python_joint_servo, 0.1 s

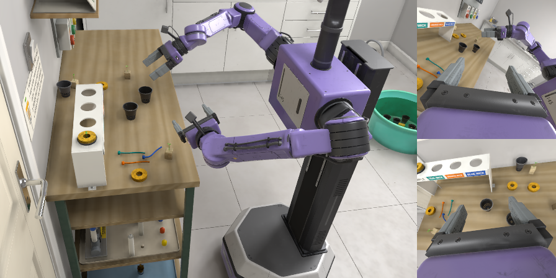R joints 126 81 62 127 41 62 36, 566 -299 201, 81 7 -58, 9 -100 0, 94. L joints 139 44 28 112 60 -52 91, 494 56 227, 11 -98 -16, -92 -16 37, 94. Torso joints 674. Base. Camera 756 1028 961, -25 -74 -63, -96 26 8
right.servo_j([2.204, 1.408, 1.074, 2.208, 0.722, 1.080, 0.632])
right.gripper.move(0.094)
left.servo_j([2.431, 0.767, 0.495, 1.953, 1.046, -0.901, 1.584])
left.gripper.move(0.094)
torso.move(0.674)
base.move(0.000, 0.000, 0.000)

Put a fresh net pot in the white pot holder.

right.servo_j([2.205, 1.414, 1.073, 2.210, 0.723, 1.079, 0.628])
left.servo_j([2.433, 0.766, 0.497, 1.955, 1.047, -0.898, 1.584])
base.move(0.052, -0.001, -0.043)
